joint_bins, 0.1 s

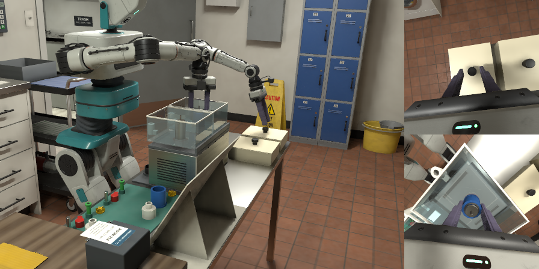R joints 101 -1 -100 79 103 -82 -48, 435 71 220, 1 0 -100, 81 59 0, 52. L joints 89 51 -110 55 102 -52 1, 635 480 119, 34 -1 -94, -2 -100 0, 50. Torso joints 361. Base. Camera 1041 -1440 687, -34 88 -32, 93 37 3

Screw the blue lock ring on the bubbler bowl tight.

129 128 126 128 130 129 169 79 128 128 128 128 128 128 128 99 128 128 128 128
